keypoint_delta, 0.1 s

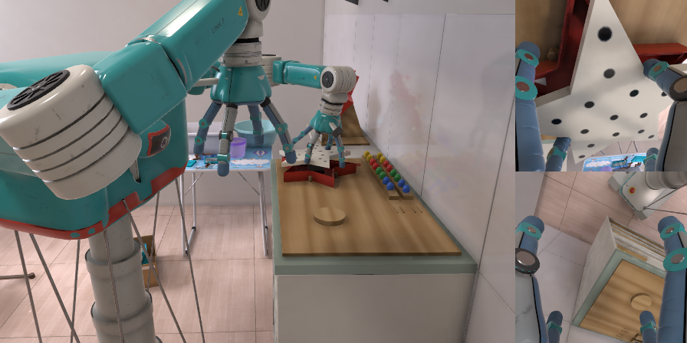R -25 189 580, 0 100 0, 33 0 94, 126, tips 0 -73 123, 72 0 123, 0 72 123, -72 0 123. L 162 365 1090, -19 97 14, -59 0 -81, 99, tips 0 56 123, 76 0 122, 0 -56 124, -84 0 118. Base. Camera 436, -1 36 93, 100 2 0

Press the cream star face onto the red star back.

R500500500 L515513493498497521482497497t500473497i500500500m500539494r499500500 B500500500
